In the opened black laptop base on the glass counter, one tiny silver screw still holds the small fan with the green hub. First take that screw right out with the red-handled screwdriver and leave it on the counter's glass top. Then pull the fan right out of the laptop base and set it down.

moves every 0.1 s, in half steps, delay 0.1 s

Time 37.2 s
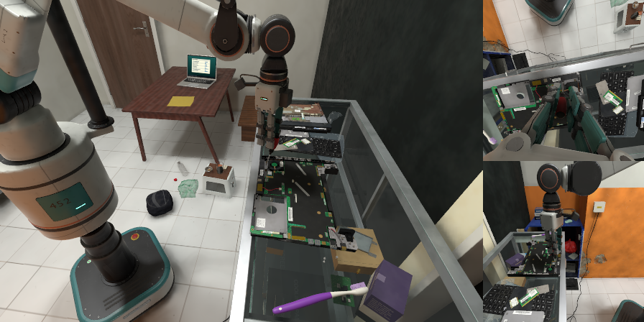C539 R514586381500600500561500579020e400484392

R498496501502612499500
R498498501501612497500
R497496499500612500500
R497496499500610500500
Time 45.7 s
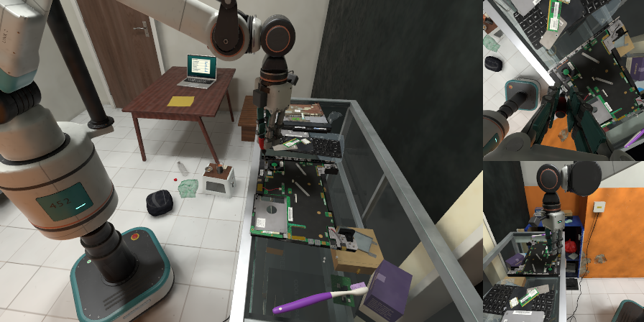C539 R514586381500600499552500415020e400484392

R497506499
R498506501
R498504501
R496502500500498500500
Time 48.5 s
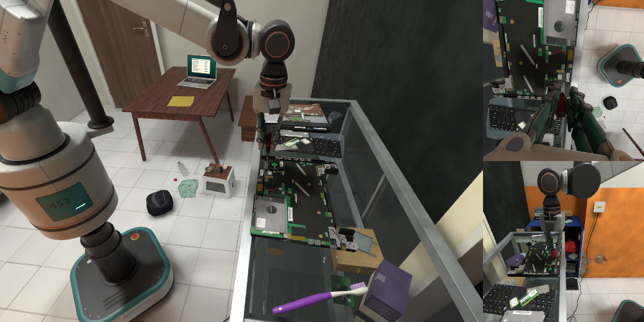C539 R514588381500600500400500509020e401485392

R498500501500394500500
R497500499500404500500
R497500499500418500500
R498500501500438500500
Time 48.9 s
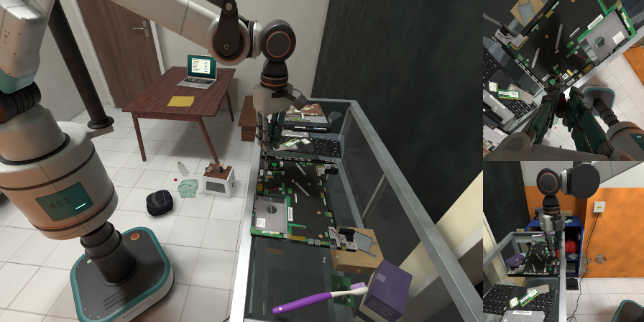C539 R514588381500600500415500447020e402485392

R498500501498456501500
R498500501498476501500
R496500500499492498500
hold
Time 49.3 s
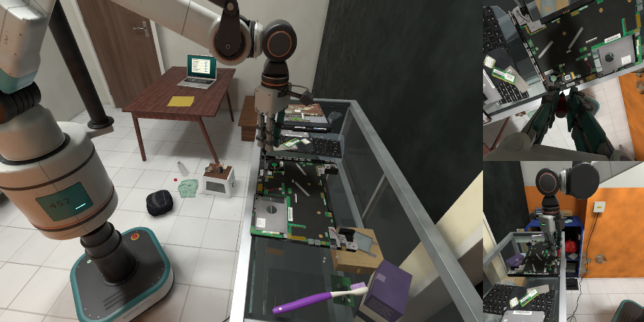C539 R515588381499600500433499426020e402485392

hold
R498496501
R496490502
R496486502500502500500
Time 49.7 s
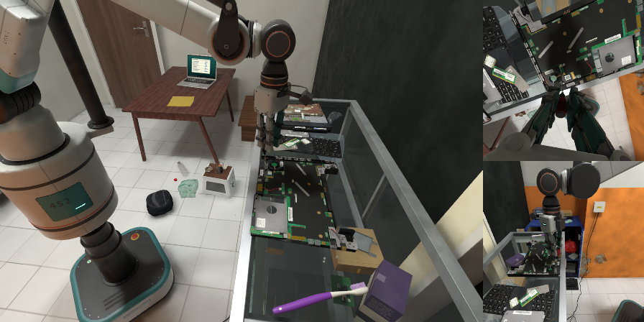C539 R515588381499600500433499426020e401485392

R494484501500508500500
R496488500500522500500
R497492499500540500500
R498496501500566500500
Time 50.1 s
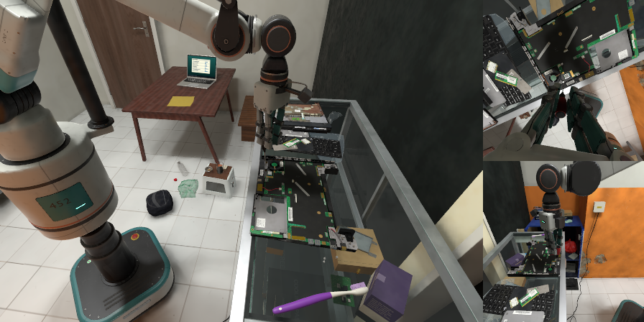C539 R514586381499600500421499439020e401484392

R496496502499588498500
R496496500499602498500
R496496500500608500500
R497498499500610500500
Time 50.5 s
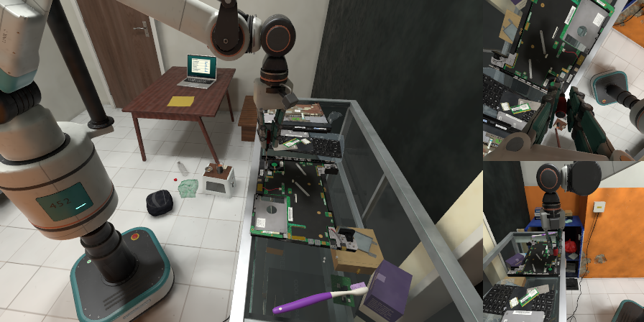C539 R514586381499600500400499509020e401484392

R498498501500612500500
R496496502500612500500
R496496502499610498500
R496496500499610498500
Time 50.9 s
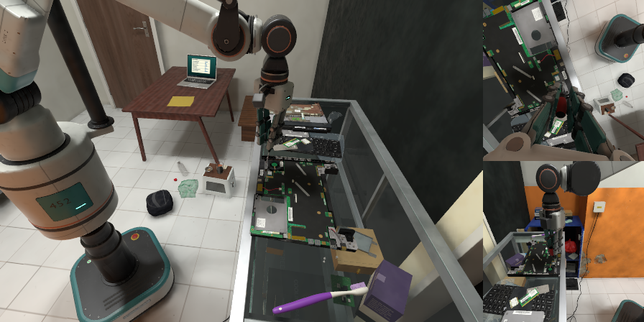C539 R514586381499600500433499575020e401484392

R496496500500612500500
R497496499502612499500
R498496501502610499500
R496496502500610500500
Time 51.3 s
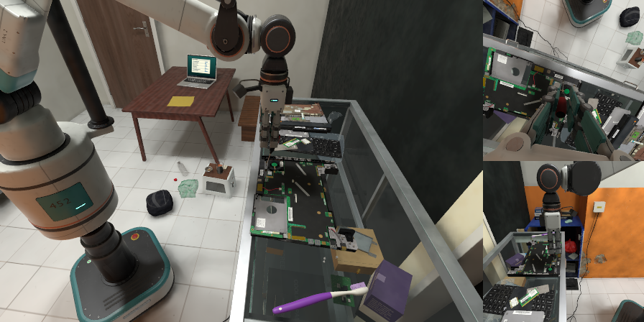C539 R514586381500600501513499599020e400484392

R496496502500612500500
R498496501499612498500
R497496499500610500500
R496496500500610500500
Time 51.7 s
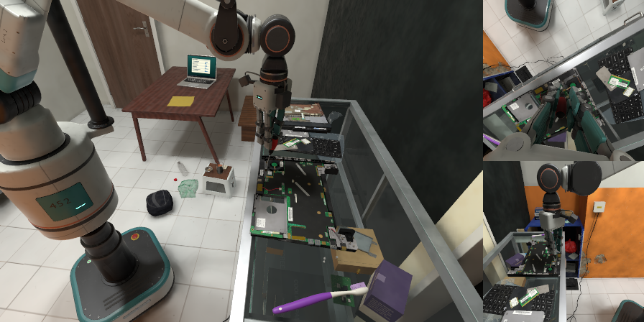C539 R514586381500600500588500547020e400484392

R497496499500610500500
R498496501499610498500
R496498502499610498500
R496498500500608500500
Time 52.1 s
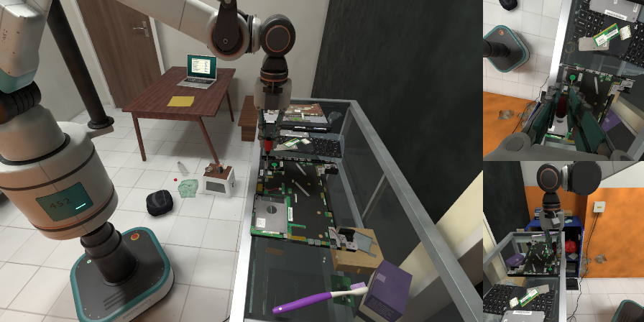C539 R514586381500600500597500475020e400484392

R497496499500600500500
R497496499499578498500
R496496502499556498500
R496496502500530500500
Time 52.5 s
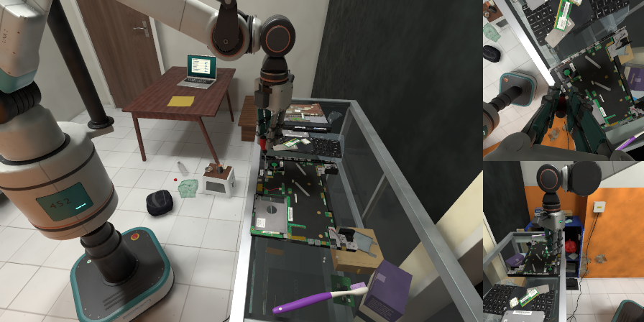C539 R514586381500600499560499420020e400484392

hold
R497496499
hold
hold
R496502500500502500500
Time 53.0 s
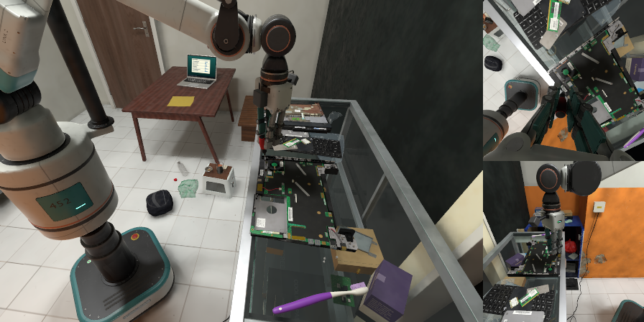C539 R514586381500600499553500415020e400484392

R496506500
R498506501
R498504501
R496502500500498500500
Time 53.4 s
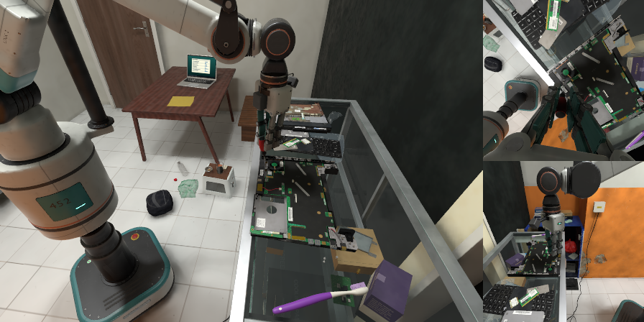C539 R514588381500600499552500415020e401485392

R496500500499492498500
R496500502500482500500
R498500501500470500500
R498500501500448500500
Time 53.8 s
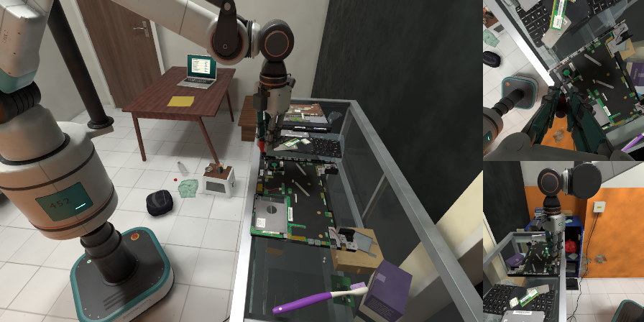C539 R514588381500600499560499420020e401485392

R498500501500428500500
R499500503500412500500
R497500504502398499500
R496500502502392499500
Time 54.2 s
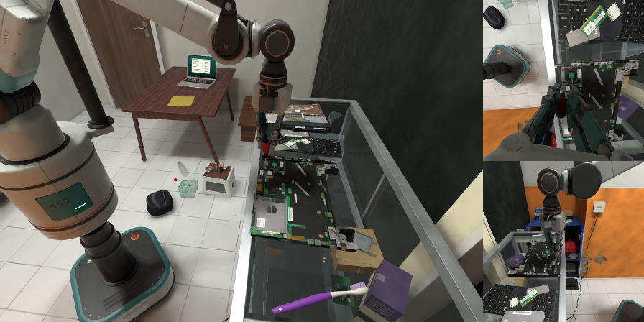C539 R514588381500600499597500477020e401485392

R496500502502392499500
R496500502501392502500
R496500502501392502500
R496500502503392501500
